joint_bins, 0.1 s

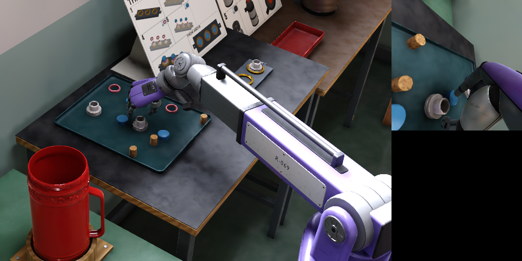R joints 41 86 144 33 -57 -92, 643 -415 55, 19 -36 -91, 85 52 -3, 20, tips 15 20 122, 15 75 123, 6 36 86, -9 31 78, -18 33 70. Torso joints 645. Base. Camera 246 951 1200, 13 -76 -64, -96 -25 10

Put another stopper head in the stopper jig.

128 126 128 129 129 127 55 128 128 128 128 128 128 128 128 128 128 128 128 128 128 128 128 128 128 128
